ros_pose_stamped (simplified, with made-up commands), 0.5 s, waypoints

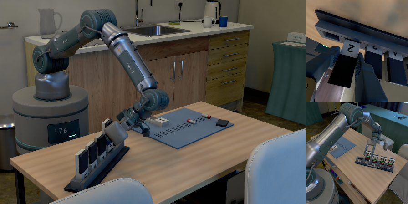R 551 21 91, -56 -44 -71, 63 -78 -1, 46. Base. Camera 1773 -577 697, -80 51 -32, 53 84 2
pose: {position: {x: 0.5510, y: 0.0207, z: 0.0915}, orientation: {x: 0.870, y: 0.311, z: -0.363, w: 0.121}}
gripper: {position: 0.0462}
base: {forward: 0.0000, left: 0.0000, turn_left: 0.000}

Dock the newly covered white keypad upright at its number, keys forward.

pose: {position: {x: 0.5517, y: 0.0213, z: 0.0841}, orientation: {x: 0.870, y: 0.311, z: -0.363, w: 0.121}}
gripper: {position: 0.0434}
base: {forward: 0.0002, left: -0.0001, turn_left: 0.000}
